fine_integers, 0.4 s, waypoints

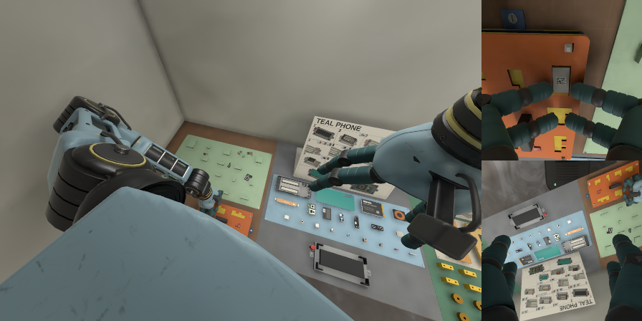R 280 -54 488, 0 0 -100, 0 100 0, 112, tips 19 -66 131, 19 66 131, -19 66 131, -19 -66 131. L 209 261 18, 2 -16 -99, 94 35 -4, 16, tips 19 16 109, 19 -16 110, -19 -11 108, -19 11 108. Base. Camera 109 43 719, 43 32 -84, 60 -80 0
27985,-5445,48788,3,-31395,20,11170,1857,-6585,13116,1857,6569,13121,-1857,6569,13121,-1857,-6569,13122,20919,26094,1827,17283,24864,-1857,1563,1858,1564,10931,1857,-1619,11021,-1857,-1119,10777,-1857,1123,10791,0,0,0

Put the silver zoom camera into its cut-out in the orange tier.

27992,-5499,48784,0,-31403,12,11170,1857,-6583,13117,1857,6567,13123,-1857,6567,13123,-1857,-6567,13123,22643,26369,3495,16158,25550,-1808,3020,1858,2296,10940,1857,-2313,10919,-1857,-2222,10876,-1857,2226,10891,48,-47,-2
